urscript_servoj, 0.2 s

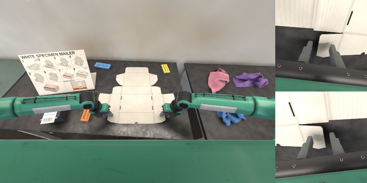R joints 58 55 -96 122 63 -59 70, 395 -179 832, -2 28 -96, 0 -96 -28, 40. L joints 60 58 -98 123 63 -56 69, 395 197 833, 0 -29 -96, 0 -96 29, 41. Torso joints 717. Base. Head 0 55. Camera 126 0 1497, 57 0 -82, 0 -100 0
servoj([1.0182, 0.9666, -1.6760, 2.1361, 1.0994, -1.0276, 1.2221]) # right
rq_move(161) # right
servoj([1.0415, 1.0203, -1.7118, 2.1476, 1.0972, -0.9734, 1.1991]) # left
rq_move(161) # left
set_torso([0.717])
set_base([0.000, 0.000, 0.0000])
set_head([0.0015, 0.9609])

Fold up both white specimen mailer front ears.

servoj([0.9945, 0.9538, -1.6765, 2.1177, 1.0755, -0.9969, 1.2244]) # right
servoj([1.0215, 1.0055, -1.7127, 2.1270, 1.0904, -0.9466, 1.1911]) # left
set_base([0.000, 0.000, -0.0003])
set_head([0.0028, 0.9601])
